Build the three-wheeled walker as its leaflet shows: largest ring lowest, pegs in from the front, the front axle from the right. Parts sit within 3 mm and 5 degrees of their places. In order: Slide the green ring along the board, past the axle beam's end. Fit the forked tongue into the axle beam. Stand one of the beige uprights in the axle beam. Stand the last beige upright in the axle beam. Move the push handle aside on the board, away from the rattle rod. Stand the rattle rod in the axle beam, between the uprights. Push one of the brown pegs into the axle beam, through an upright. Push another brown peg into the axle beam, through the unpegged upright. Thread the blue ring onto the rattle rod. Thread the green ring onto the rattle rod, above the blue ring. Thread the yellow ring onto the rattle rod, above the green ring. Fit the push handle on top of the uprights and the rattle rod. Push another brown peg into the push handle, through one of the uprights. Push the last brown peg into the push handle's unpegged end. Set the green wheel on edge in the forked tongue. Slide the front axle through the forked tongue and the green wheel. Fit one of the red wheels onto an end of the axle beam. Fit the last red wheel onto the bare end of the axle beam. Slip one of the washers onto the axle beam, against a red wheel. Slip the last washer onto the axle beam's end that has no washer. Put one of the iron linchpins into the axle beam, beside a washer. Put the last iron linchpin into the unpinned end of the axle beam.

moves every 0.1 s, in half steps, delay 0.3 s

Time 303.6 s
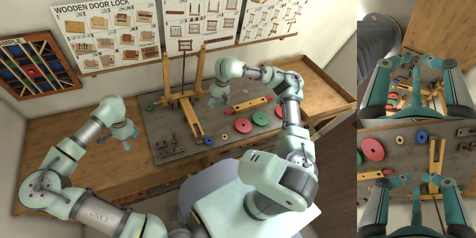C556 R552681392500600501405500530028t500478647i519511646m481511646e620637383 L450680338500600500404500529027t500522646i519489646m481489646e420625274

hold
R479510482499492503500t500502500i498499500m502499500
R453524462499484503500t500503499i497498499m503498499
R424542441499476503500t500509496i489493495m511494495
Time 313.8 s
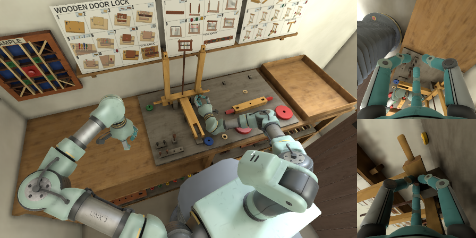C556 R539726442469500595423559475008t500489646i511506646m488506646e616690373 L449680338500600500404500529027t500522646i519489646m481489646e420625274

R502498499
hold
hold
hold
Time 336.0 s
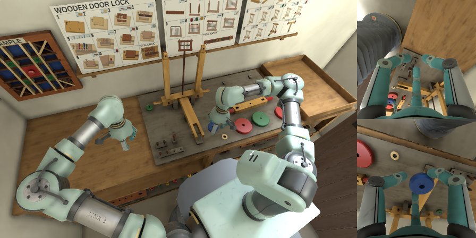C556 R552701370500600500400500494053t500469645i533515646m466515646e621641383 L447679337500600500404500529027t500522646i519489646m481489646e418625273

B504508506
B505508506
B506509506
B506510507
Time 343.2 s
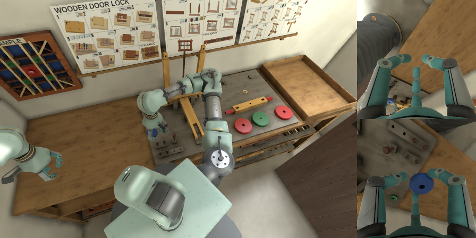C556 R473701362500600500404500471053t500469645i533515646m466515646e538641391 L379680305500600500400500506027t500522646i519489646m481489646e366625236

B505508506
B504507505
B503506504
B503505503
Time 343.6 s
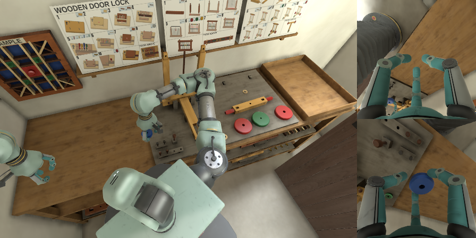C556 R467701360500600500405500470053t500469645i533515646m466515646e531641391 L374680302500600500400500504027t500522646i519489646m481489646e362625233

B502503503
B501502502
hold
hold
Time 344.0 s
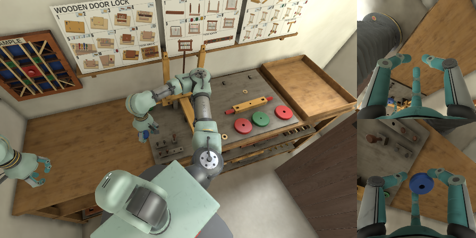C556 R464701359500600500405500469053t500469645i533515646m466515646e527641390 L371680301500600500400500503027t500522646i519489646m481489646e360625231

hold
R507488510501504502500
R514476522502510504500
R528452544504522507500
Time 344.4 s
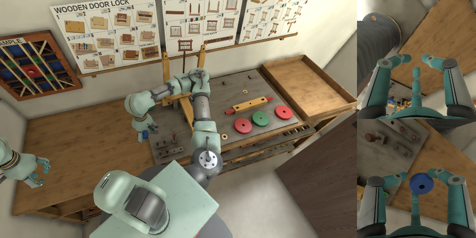C556 R463701359500600500405500468053t500469645i533515646m466515646e527641390 L371680300500600500400500503027t500522646i519489646m481489646e360625231

R541432564506530511500
R549414580507538512500
R554404589507542514500
R556400593507544512500
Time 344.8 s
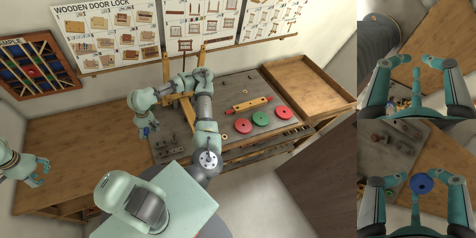C556 R466695365497600502403497477053t500469645i533515646m466515646e534638390 L371680300500600500400500503027t500522646i519489646m481489646e360625231

R556398593507544512500
R557398592504542512500
R557398590504542512500
R557398590502542512500
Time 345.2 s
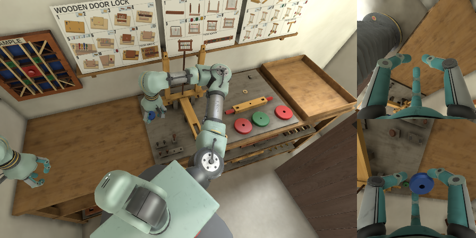C556 R475680380490599507400490500053t500469645i533515646m466515646e549631386 L371679300500600500400500503027t500522646i519489646m481489646e360625231

R559400591501542511500
R559400591500542509500
R561402590499542507500
R562404592499542507500
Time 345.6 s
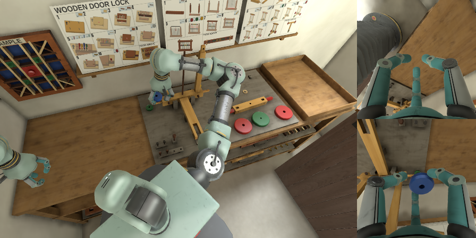C556 R484664395486598510404483523053t500469645i533515646m466515646e559627382 L371680300500600500400500503027t500522646i519489646m481489646e360625231

R565406593497542506500
R568410595496542505500
R571414596495542503500
R575424599493544499500
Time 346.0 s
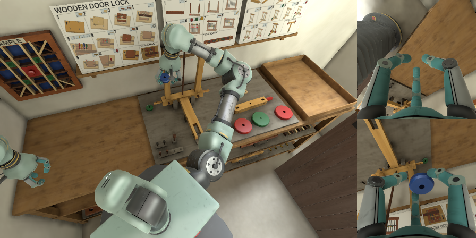C556 R493649410484598512413480545053t500469645i533515646m466515646e562622380 L371680301500600500400500503027t500522646i519489646m481489646e360625231

R579434598492544497500
R581452598490544494500
R583470594491542491500
R578488583489538488500
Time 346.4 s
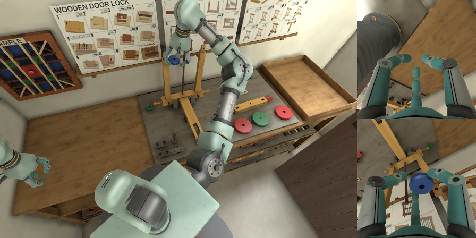C556 R505637427486598511426482565053t500469645i533515646m466515646e558615379 L371680301500600500400500503027t500522646i519489646m481489646e360625231

R571502571491532487500
R550508548492522489500
hold
R512502505
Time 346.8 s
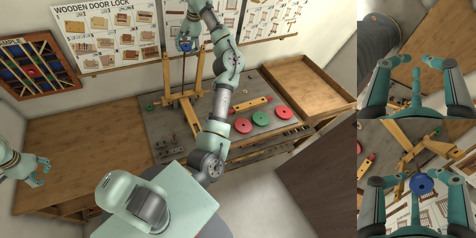C556 R518633442492599507441490580053t500469645i533515646m466515646e546609380 L371680301500600500400500503027t500522646i519489646m481489646e360625231

hold
hold
hold
hold
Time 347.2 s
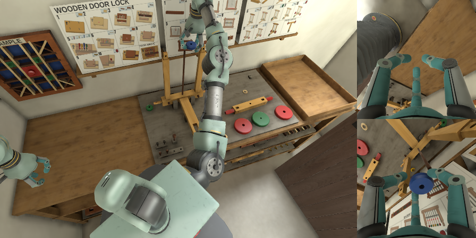C556 R522635445496600505445493584053t500469645i533515646m466515646e540608381 L371680301500600500400500503027t500522646i519489646m481489646e360625231

hold
R496498493
R495498491
hold
hold
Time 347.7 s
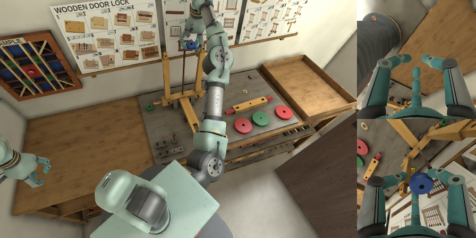C556 R521635445496600505445493583053t500469645i533515646m466515646e540608381 L371680301500600500400500503027t500522646i519489646m481489646e360625231

hold
hold
R489496488
R477496483
R467496477
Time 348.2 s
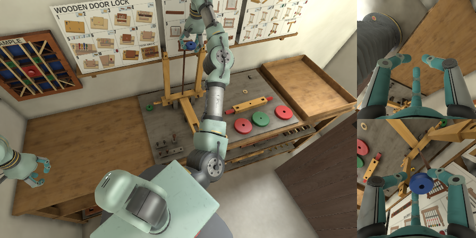C556 R521635445496600505445493583053t500469645i533515646m466515646e540608381 L371680301500600500400500503027t500522646i519489646m481489646e360625231

R465496476499500498500
R468498478
R475498482
R484496486
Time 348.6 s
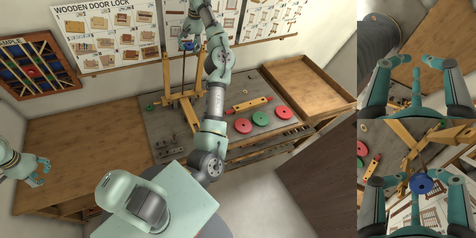C556 R518635443496600506445493583053t500469645i533515646m466515646e542608381 L371680301500600500400500503027t500522646i519489646m481489646e360625231

R493496490
hold
hold
hold
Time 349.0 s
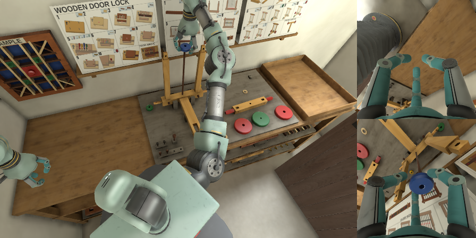C556 R514635441497600505445494583053t500469645i533515646m466515646e542608381 L371680301500600500400500503027t500522646i519489646m481489646e360625231

hold
hold
R501496497
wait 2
R502496495
hold
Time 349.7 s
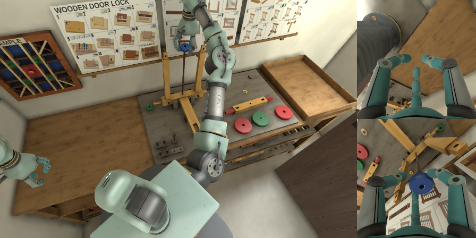C556 R514635441497600505445494583053t500469645i533515646m466515646e542608381 L371680301500600500400500503027t500522646i519489646m481489646e360625231

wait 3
R499500494502500499500
R499504494
R499508494
R499510494
R500512496
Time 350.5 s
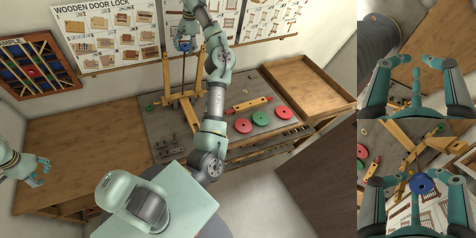C556 R514635441497600505445494583053t500469645i533515646m466515646e542608381 L371680301500600500400500503027t500522646i519489646m481489646e360625231

R500512496
R500512496
R500510496
R502510495
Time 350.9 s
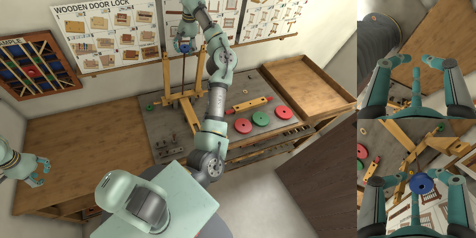C556 R514637441497600506445494583053t500469645i533515646m466515646e544610381 L371680301500600500400500503027t500522646i519489646m481489646e360625231

R502510495
R502510495
R500510496
R500510496
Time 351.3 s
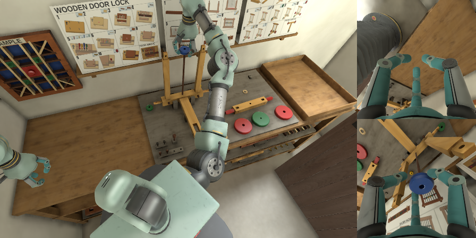C556 R514639441497600505445494583053t500469645i533515646m466515646e546611381 L371680301500600500400500503027t500522646i519489646m481489646e360625231

R500510496
hold
hold
hold
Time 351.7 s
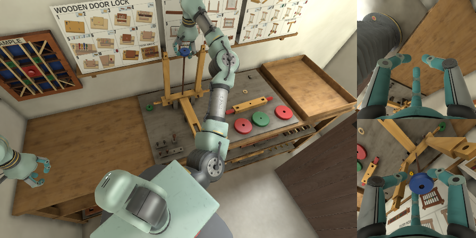C556 R514641441497600505445494583053t500469645i533515646m466515646e547613382 L371680301500600500400500503027t500522646i519489646m481489646e360625231

hold
R500500496504500503500
R502506495509500504500
R503518494519500510500
R505526493527502517500
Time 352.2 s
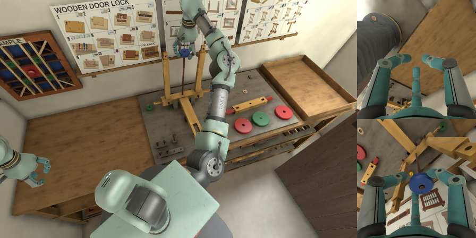C556 R513642441497600506445494583053t500469645i533515646m466515646e548613382 L371680301500600500400500503027t500522646i519489646m481489646e360625231

R504534491535502524500
R504536491540500529500
R504538491542500528500
R503542492541500526500
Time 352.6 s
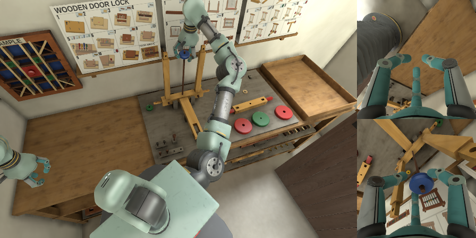C556 R514647441490598518447479582053t500470645i533515646m466515646e559621381 L371680301500600500400500503027t500522646i519489646m481489646e360625231

R503556492534500523500
R501572493527498517500
R502594495517498511500
R502612495
